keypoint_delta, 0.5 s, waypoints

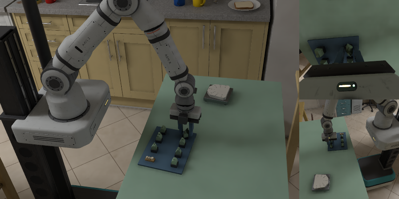R 73 930 1021, 1 100 0, 94 0 -34, 29. Base. Camera 968, -5 60 80, 100 8 0

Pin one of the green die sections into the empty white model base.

R500499500527500490473501510 B500500500
